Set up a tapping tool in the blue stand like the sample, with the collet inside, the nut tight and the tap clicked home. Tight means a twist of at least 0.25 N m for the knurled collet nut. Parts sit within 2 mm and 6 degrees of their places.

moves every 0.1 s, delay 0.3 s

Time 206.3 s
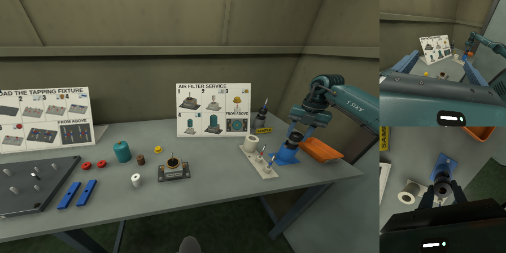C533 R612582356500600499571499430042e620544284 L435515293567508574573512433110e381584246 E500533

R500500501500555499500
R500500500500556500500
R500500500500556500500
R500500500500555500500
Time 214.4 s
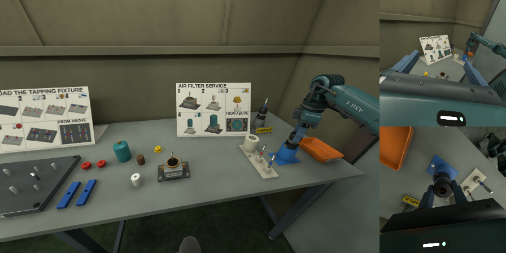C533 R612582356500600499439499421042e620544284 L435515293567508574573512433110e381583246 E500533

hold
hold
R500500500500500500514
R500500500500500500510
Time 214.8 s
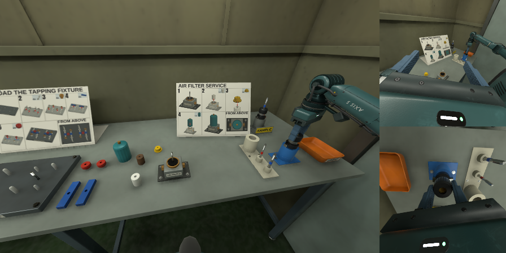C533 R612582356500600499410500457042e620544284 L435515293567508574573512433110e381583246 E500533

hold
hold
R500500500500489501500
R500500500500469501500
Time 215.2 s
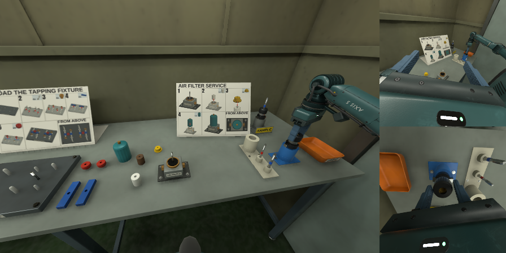C533 R612582356500600499410500457052e620544284 L435515293567508574573512433110e381583246 E500533

R500500500500453500500
R500500500501447500500
R500500500501445500500
R500500500500444500500
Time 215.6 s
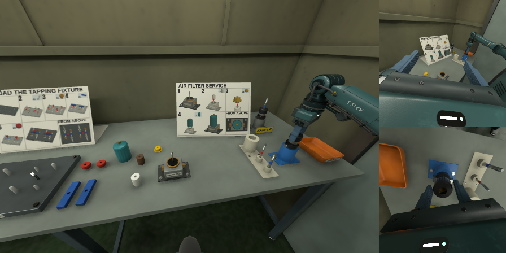C533 R612582356499600499421499439052e620544284 L435515293567508574573512433110e381583246 E500533

R500500500500444500500
R500500500500445500500
R500499500501445500500
R500499500501444501500
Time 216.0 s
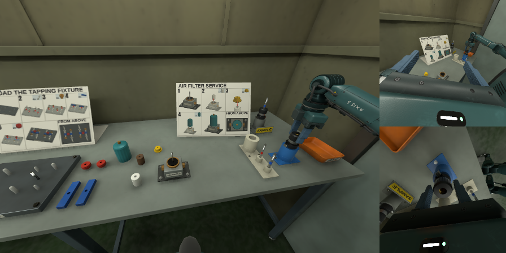C533 R612582356500600499490499401052e620544284 L435515293567508574573512433110e381583246 E500533

R500500500500444500500
R500501500500445500500
R500500500500445500500
R501500500500444500500
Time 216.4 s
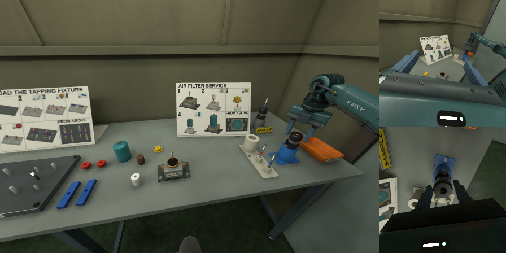C533 R612582356500600499567500426052e620543284 L435515293567508574573512433110e381583246 E500533

R500500500501444500500e502495500
R500500500501444501500
R500500500500444501500
R500500500500444500500
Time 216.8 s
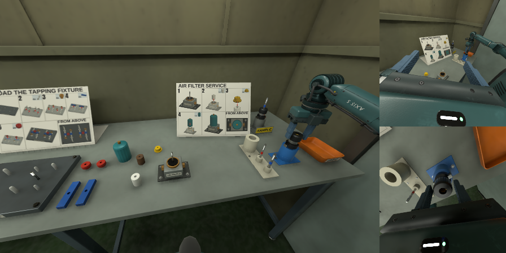C533 R612582356500600499600500500052e620543284 L435515293567508574573512433110e381583246 E500533

R500500500501445500500
R500500500501445500500
R500500500500444500500
R500500500500444500500
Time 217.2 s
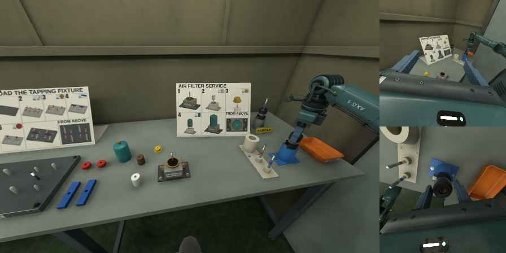C533 R612582356500600499567501574052e620542284 L435515293567508574573512433110e381584246 E500533

R500500500500444500500
R500500500500445500500
R500500500500444500500
R500500500500444500500
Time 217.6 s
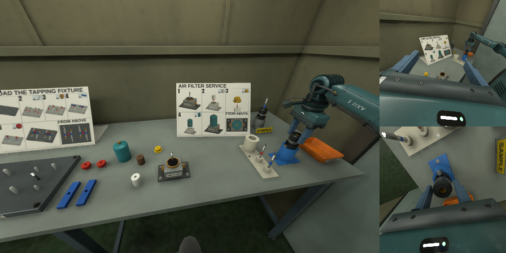C533 R612582356500600499491501600052e621542283 L435515293567508574573512433110e381584246 E500533

R500500500500446501500
R500500500500448501500
R500500500500460500500
R500500500501481500500
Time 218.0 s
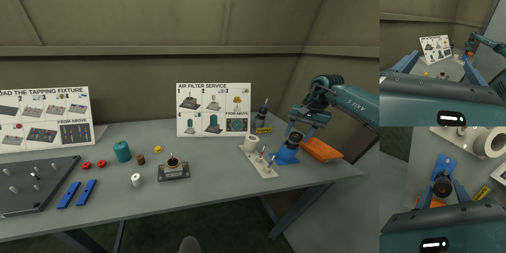C533 R612582356500600499420501560052e621542283 L435515293567508574573512433110e381584246 E500533

hold
R500500500500500500500
R500500500
R500500500500500500460
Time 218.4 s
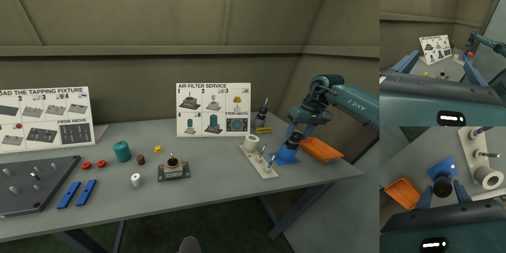C533 R612582356500600499400500508052e621542283 L435515293567508574573512433110e381584246 E500533

R500500500500500500460
R500500500500500500460
R500500500500500500490
R500500500500512500490
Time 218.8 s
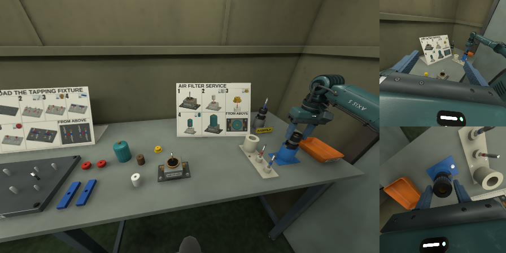C533 R612582356500600500400500508048e621542283 L435515293567508574573512433110e381584246 E500533

R500500500499532500490
R500500500499546500500
R500500500499552500500
R500500500500555500500e501499500
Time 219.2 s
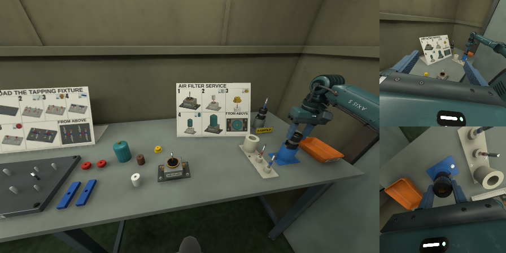C533 R612582356500600500401500515042e621542283 L435515293567508574573512433110e381584246 E500533

R500500500500556500500
R500500500499556500500
R500500500499556500500
R500500500499556500500
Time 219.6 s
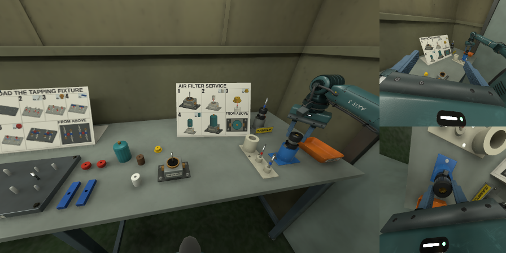C533 R612582356499600500437500578042e621542283 L435515293567508574573512433110e381584246 E500533

R500500500499556500500
R500500500499556500500
R500500500499556500500
R499500500500556500500
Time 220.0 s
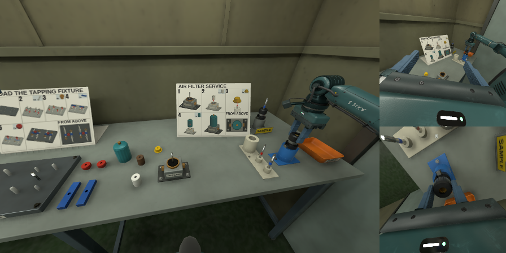C533 R612583356500600500516500599042e621543283 L435515293567508574573512433110e381584246 E500533

R499500500500556500500
R500500500499556500500e500498501
R500500500499556501500
R500500500500556500500
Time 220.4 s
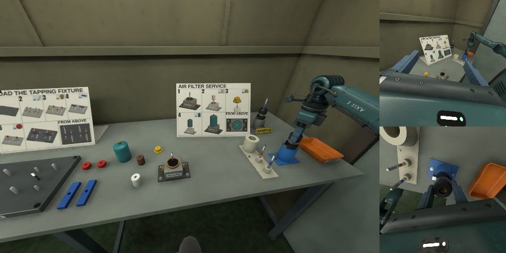C533 R612583356500600500584500554042e621543283 L435515293567508574573512433110e381584246 E500533

R500500501500556500500
R500500501500556500500
R500500501500556500500
R500500501500556500500
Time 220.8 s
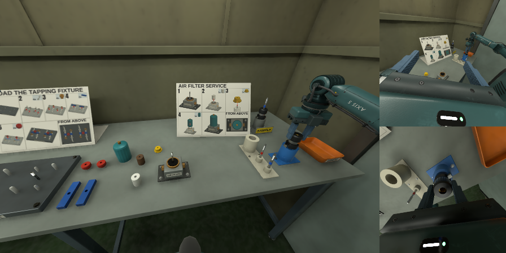C533 R612582356500600500597500475042e621543283 L435515293567508574573512433110e381584246 E500533

R500500501500555500500
R500500501500555500500
R500500501500556500500
R500500501500556500500
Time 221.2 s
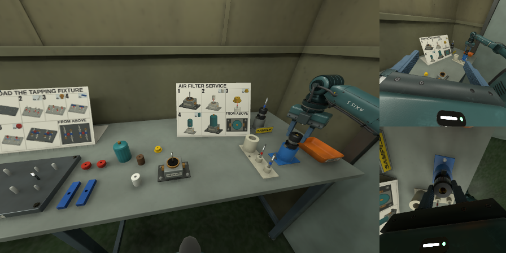C533 R612582356500600499546499411042e620544284 L435515293567508574573512433110e381584246 E500533

R500500500500556500500
R500500500500555500500
R500500500500552500500
R500500500500540500500
